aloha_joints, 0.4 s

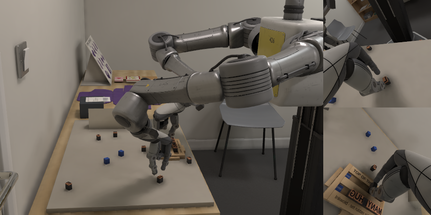R joints 78 28 -100 129 37 -101 119, 484 0 69, 0 -17 -98, 100 0 0, 4, tips 16 36 134, 17 65 136, 7 47 74, -11 44 66. L joints 70 61 -81 101 124 -73 -94, 528 229 62, -1 0 -100, 74 67 0, 10, tips 15 -32 135, 16 -69 136, 7 -47 80, -10 -43 72. Torso joints 719. Base. Camera 646 1223 577, -11 -95 -31, -99 11 3
[1.228, 1.060, -1.409, 1.771, 2.156, -1.272, -1.633, 0.09, 0.015, -0.032, 0.135, 0.016, -0.069, 0.136, 0.007, -0.047, 0.080, -0.010, -0.043, 0.072, 1.362, 0.493, -1.747, 2.260, 0.653, -1.759, 2.085, 0.04, 0.016, 0.036, 0.134, 0.017, 0.065, 0.136, 0.007, 0.047, 0.074, -0.011, 0.044, 0.066, 0.719, 0.000, 0.000, 0.000]

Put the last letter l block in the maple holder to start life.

[1.207, 1.058, -1.432, 1.770, 2.138, -1.234, -1.644, 0.11, 0.015, -0.030, 0.135, 0.016, -0.070, 0.136, 0.007, -0.047, 0.080, -0.010, -0.043, 0.071, 1.357, 0.486, -1.776, 2.249, 0.640, -1.748, 2.107, 0.00, 0.017, 0.040, 0.133, 0.018, 0.061, 0.135, 0.007, 0.047, 0.073, -0.011, 0.044, 0.066, 0.717, 0.000, 0.000, 0.000]
